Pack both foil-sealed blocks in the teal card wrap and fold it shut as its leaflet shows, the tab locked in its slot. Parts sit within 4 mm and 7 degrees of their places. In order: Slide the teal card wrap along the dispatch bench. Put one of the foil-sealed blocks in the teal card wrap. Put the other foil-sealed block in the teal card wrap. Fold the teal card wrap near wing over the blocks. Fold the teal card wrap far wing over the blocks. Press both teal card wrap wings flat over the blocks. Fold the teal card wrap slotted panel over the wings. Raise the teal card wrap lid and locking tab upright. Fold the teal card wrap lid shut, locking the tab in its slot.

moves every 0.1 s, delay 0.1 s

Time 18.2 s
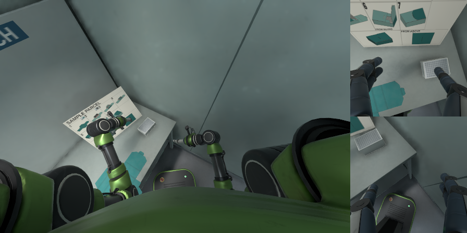C561 R516689318471582550587500549126t500425646i512574647m488574647e560649214 L409675328474593525571501570109t500564645i512437647m488437647e448656231

L438502479497475499500
L438503477497475499500
L438503475497475499500
L438504472497474499500
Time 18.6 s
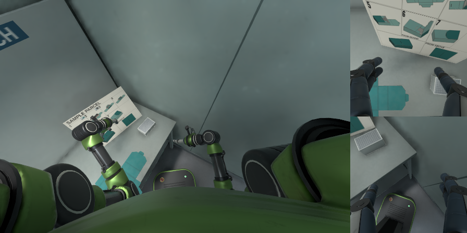C561 R516689318471582550587500549126t500425646i512574647m488574647e560649214 L391676322471594515552502585109t500564645i512437647m488437647e446657234

L439504470498474499500
L439504468498475500500
L440505466499475500500
L440505465499475500500
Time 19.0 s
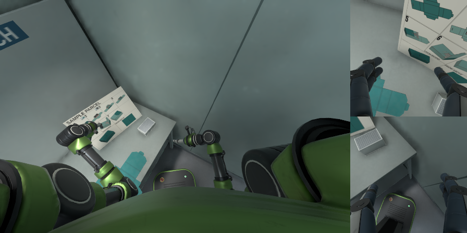C561 R516689318471582550587500549126t500425646i512574647m488574647e560649214 L372677312470595505526504596109t500564645i512437647m488437647e443657238

L440506462499475499500
L441506461499475499500
L442507458499475499500
L443508457499475499500
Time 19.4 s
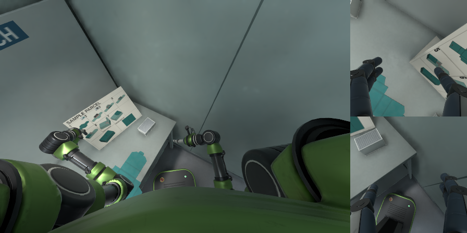C561 R516689318471582550587500549126t500425646i512574647m488574647e560649214 L352679300471596496499504600109t500564645i512437647m488437647e438656241

L444509455499475500500
L445509454500475500500
L447509452500474500500
L449510450500475500500
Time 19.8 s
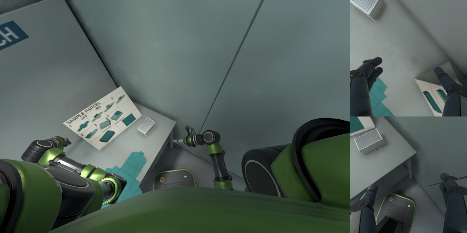C561 R516689318471582550587500549126t500425646i512574647m488574647e560649214 L335683286475596488471505596109t500564645i512437647m488437647e430655243

L451511448500475501500
L452511447501475501500
L454512445501475501500
L456512444501475501500
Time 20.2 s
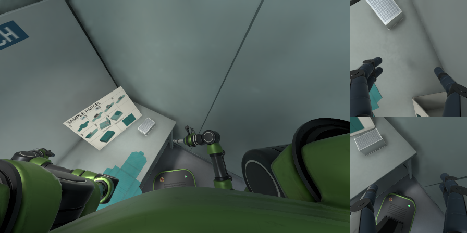C561 R516689318471582550587500549126t500425646i512574647m488574647e560649214 L319686269480596482446504584109t500564645i512437647m488437647e421653243

L458513443501475501500
L460514442501475501500
L462515441501475502500
L464516440501475502500
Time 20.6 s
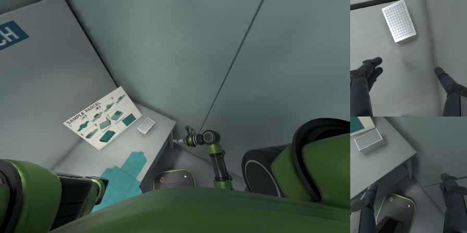C561 R516689318471582550587500549126t500425646i512574647m488574647e560649214 L303692249486597478423503563109t500564645i512437647m488437647e410650240

L466516439501475502500
L468517440501475502500
L472522446500478502500
L477528455500482502500
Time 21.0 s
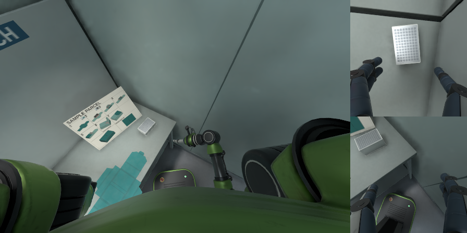C561 R516689318471582550587500549126t500425646i512574647m488574647e560649214 L294697232490597476409501542109t500564645i512437647m488437647e403646237

L486531471500489502500
L493529485
L499520496500498501500
hold
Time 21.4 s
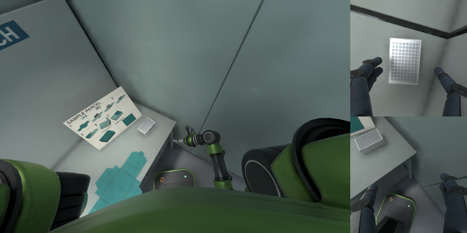C561 R516689318472582550587500549126t500425646i512574647m488574647e561649214 L289707222492597475405500530109t500564645i512437647m488437647e396642234

hold
L501500500
hold
hold
hold
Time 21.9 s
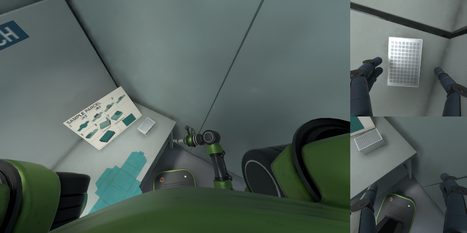C561 R516689318472582550587500549126t500425646i512574647m488574647e560649214 L289708222492597475405500530109t500564645i512437647m488437647e396642234

hold
L502499501
hold
hold
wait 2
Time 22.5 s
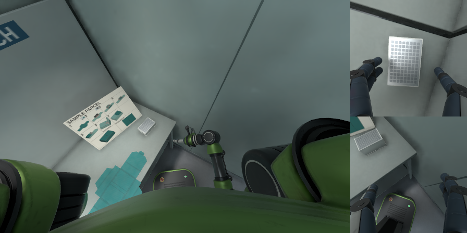C561 R516689318472582550587500549126t500425646i512574647m488574647e560649214 L289708222492597475405500530109t500564645i512437647m488437647e396643234

L505502496500499500500
L509506492500498500500
L510513492
L507519494500498500500
L504522497
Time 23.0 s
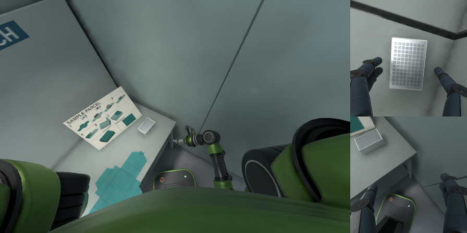C561 R516689318472582550587500549126t500425646i512574647m488574647e560649214 L291712221493597475404500528109t500564645i512437647m488437647e398644234

L501520499
L501514500
hold
hold
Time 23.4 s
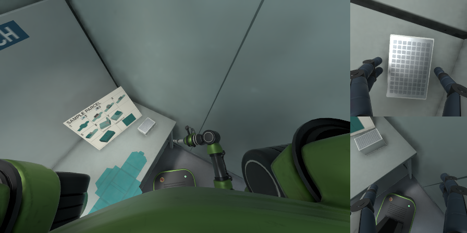C561 R516689318472582550587500549126t500425646i512574647m488574647e561649214 L292717220493597475404500528109t500564645i512437647m488437647e396643234

Lt500495500i500504500m500504500
Lt500488500i500511500m500512500
Lt500488500i500511500m500512500
Lt500488500i500511500m500512500
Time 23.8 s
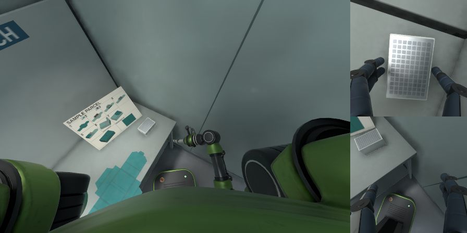C561 R516689318472582550587500549126t500425646i512574647m488574647e560649214 L291717220493597475404500528094t500556645i512444647m488445647e396643234

Lt500488495i500512497m500512496
Lt500494497i500509496m500508496
Lt500492501i500504501m500505501
Lt500478501i500512502m500514502
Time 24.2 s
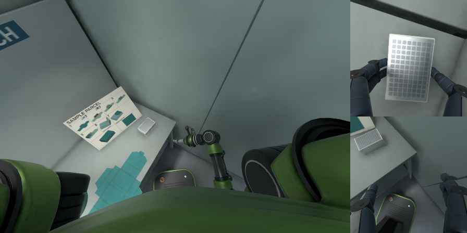C561 R516689318472582550587500549126t500425646i512574647m488574647e561649214 L292717220493597475404500528079t500550642i512453644m488453644e397643234

Lt500470498i500519501m500520501
Lt500471496i500523499m500525499
Lt500470495i500526498m500528498
Lt500469494m500528497
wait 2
L501486500
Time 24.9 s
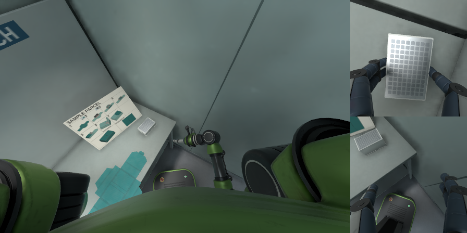C561 R516689318472582550587500549126t500425646i512574647m488574647e560649214 L292717220493597475404500528077t500546645i512452647m488452646e396643234

L501473500
L502458500500501501500
L505452503500503500500
L514455510500509500500
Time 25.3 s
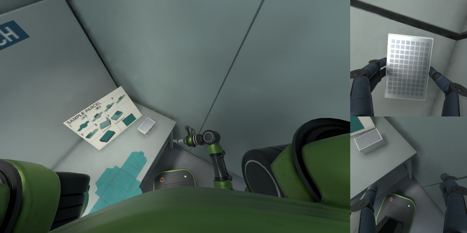C561 R516689318472582550587500549126t500425646i512574647m488574647e561649214 L292709221493597475404500528077t500546645i512452647m488452646e398644234

L524465518500515500500
L533480525500520500500
L537490529500523500500
L538496531500524500500
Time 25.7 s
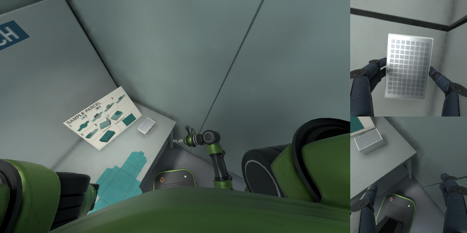C561 R516689318472582550587500549126t500425646i512574647m488574647e560649214 L300699227488596477411500546077t500546645i512452647m488452646e409649235

L538499531500525500500
L538499530500525500500
L539500530500525499500
L539500530500525499500
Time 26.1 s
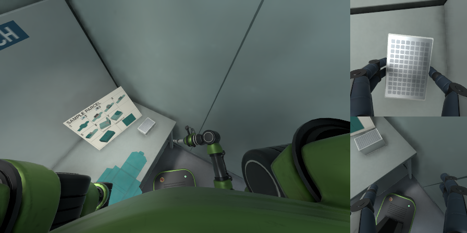C561 R516689318472582550587500549126t500425646i512574647m488574647e560649214 L312699237482596481427500569077t500546645i512452647m488452646e421653236

L539500531500525499500
L539500530501525500500
L539499530501525500500
L539499530501525500500
